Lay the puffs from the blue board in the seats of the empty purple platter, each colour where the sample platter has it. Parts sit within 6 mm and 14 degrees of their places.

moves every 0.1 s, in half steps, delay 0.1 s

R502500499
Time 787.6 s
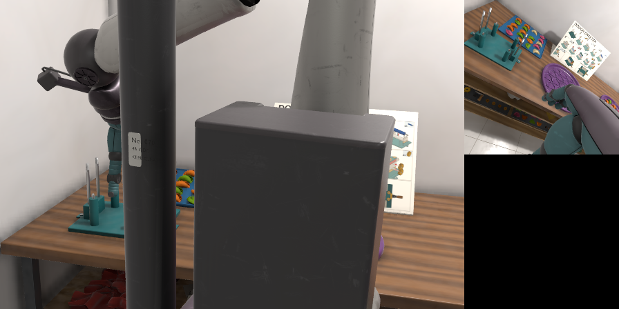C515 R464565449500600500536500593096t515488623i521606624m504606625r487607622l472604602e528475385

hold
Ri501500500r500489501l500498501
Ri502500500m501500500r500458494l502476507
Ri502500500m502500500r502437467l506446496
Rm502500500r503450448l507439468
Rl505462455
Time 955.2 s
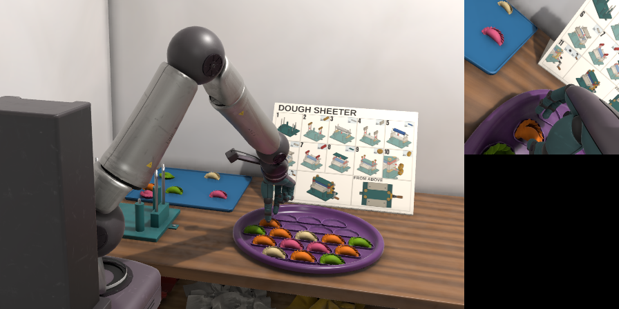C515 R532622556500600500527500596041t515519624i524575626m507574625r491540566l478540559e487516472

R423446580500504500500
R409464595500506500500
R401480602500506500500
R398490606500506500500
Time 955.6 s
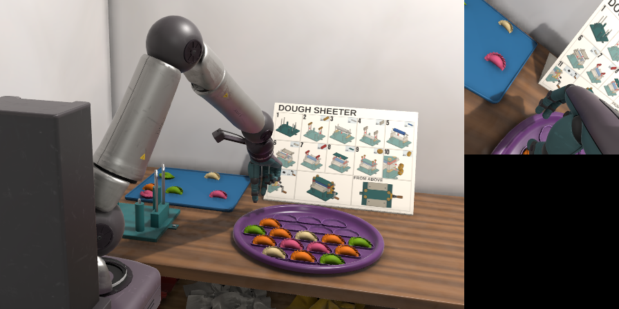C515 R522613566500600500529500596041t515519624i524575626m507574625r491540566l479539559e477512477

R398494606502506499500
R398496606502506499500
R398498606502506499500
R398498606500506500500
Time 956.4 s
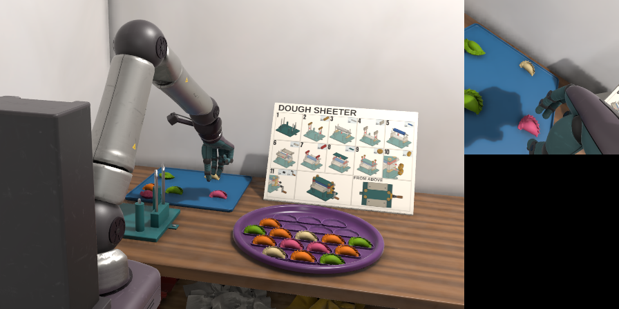C515 R491612600500600500535501594041t515519624i524575626m507574625r491540566l479539559e458516501

R399498608502506499500
R398498606500506500500
R400500605500506500500
R400504605500506500500
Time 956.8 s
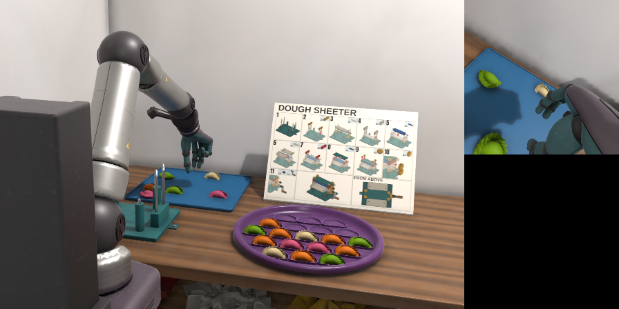C515 R475612617500600500538500593041t515519624i524575626m507574625r491540566l479539559e448522512

R404512599502506499500
R414522589502506499500
R432530570
R453538547
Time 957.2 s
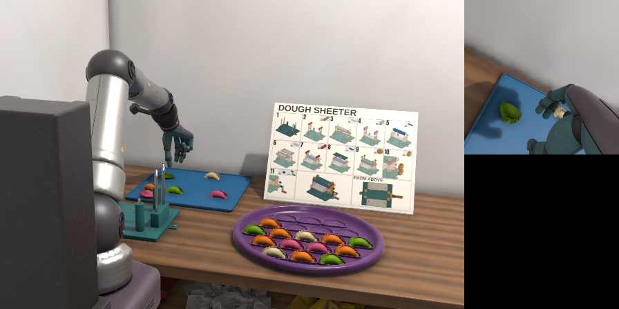C515 R461613633500600500541500591041t515519624i524575626m507574625r491540566l479539559e439533523

R476534526
R489522510
hold
hold
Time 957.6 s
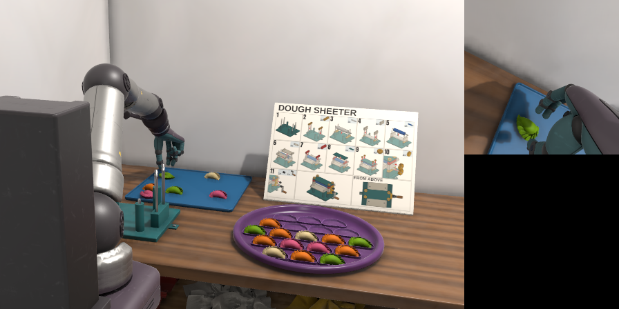C515 R454619639500600500542500591041t515519624i524575626m507574625r491540566l479539559e436540529

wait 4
R503498497
hold
hold
R503520497
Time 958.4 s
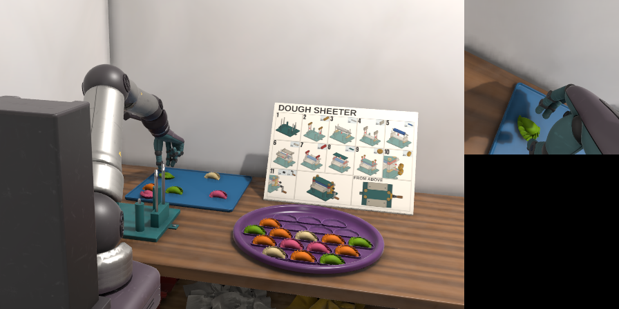C515 R454619639500600500542500591041t515519624i524575626m507574625r491540566l479539559e436540529

R506540498
R505548496
R504538499
R501522497
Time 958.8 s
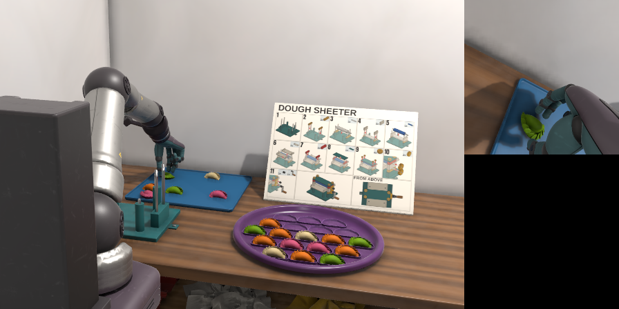C515 R455625639500600500542500591041t515519624i524575626m507574625r491540566l479539559e436542530

hold
hold
hold
hold
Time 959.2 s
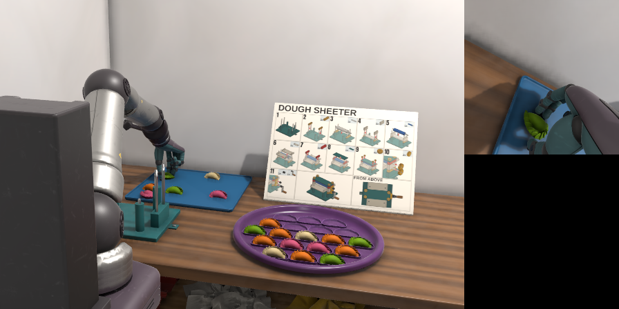C515 R455627639500600500542500591041t515519624i524575626m507574625r491540566l479539559e435543530

Rt500505500i500493499m500496500
hold
Ri500494500m500496500
Rt500499500i500501500m500496500
Ri500501500m500495500
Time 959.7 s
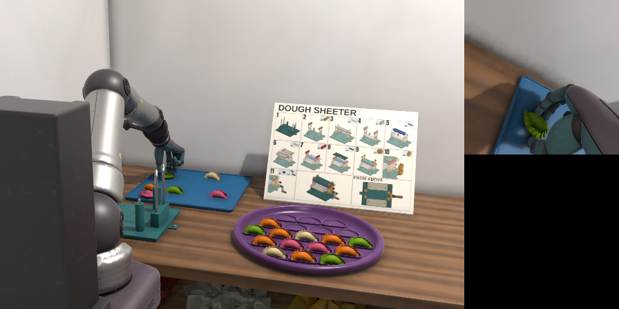C515 R455627639500600500542500591033t515522624i524569626m507570625r491540566l479539559e435543530

Rt500502500i500498500m499500500
R501496497t500507499i500496500m500501500r499500498l500500498
R501484497r500500497
R503468497500502500500i499497499m500498499l500500497
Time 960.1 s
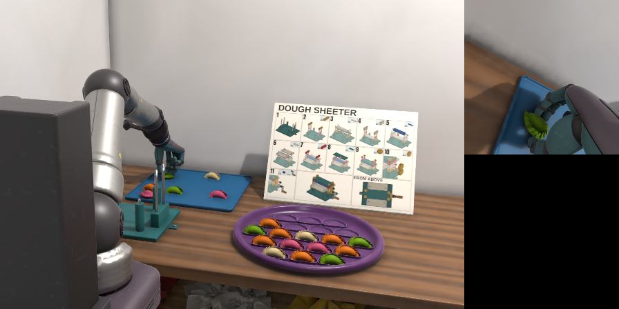C515 R455627639500600500542500591032t515523624i524569626m506570625r490540565l479539558e435543530

R512444491500508500500i499496499m500497499r500501498l500501498
R524428485500518500500r500501498l500501498
R547426466500538500500
R570434447500558500500
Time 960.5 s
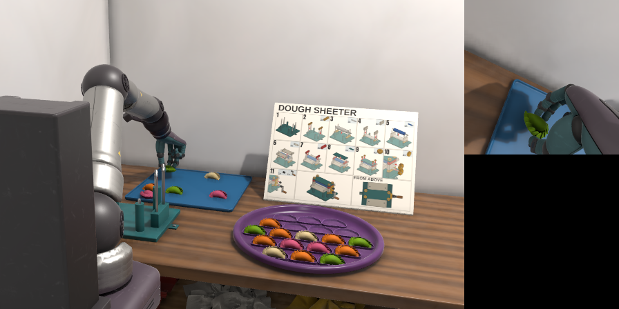C515 R457619638500600500547500588030t515524624i524568625m507569625r490541562l479540556e435540529

R584454426500572500500
R590470414500580500500
R588484404500582500500
R583492397500584500500
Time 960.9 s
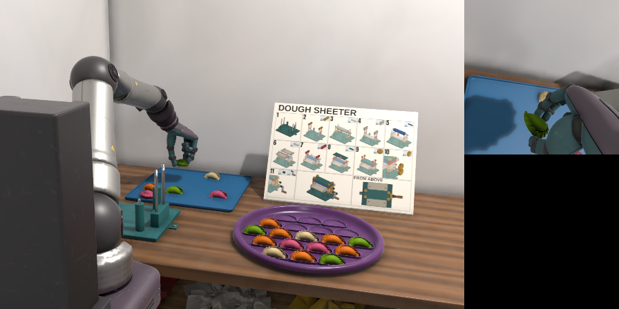C515 R469612627500600500575500566030t515524624i524568625m507569625r491541561l479540555e430535524

R579496392500584500500
R576498389498584501500
R574500388498584501500
R571500386497584499500
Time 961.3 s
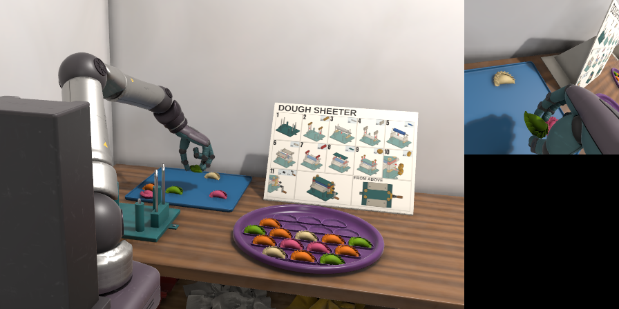C515 R481611611499600501596500526029t515524624i524567625m507569625r491541561l479540555e425533521

R569500385497584499500
R568500383497582499500
R569500385498582501500
R571500386498582501500
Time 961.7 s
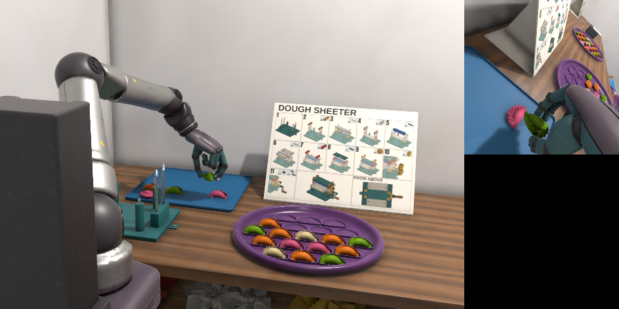C515 R491611594500600500598500482029t515524624i524567625m507568625r491541561l479540555e423533521

R574500388498584501500
R579500390498584501500
R582500393498584501500
R587500400500582500500
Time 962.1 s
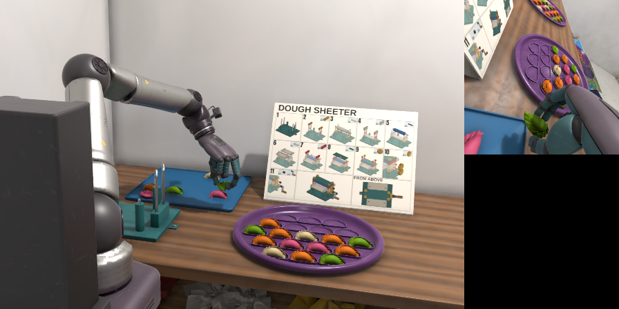C515 R503611577500600500581500441029t515524624i524567625m507568625r491541561l479540555e427534522

R593500406500582500500
R598500413500582500500
R605500421498582501500
R611502431498582501500
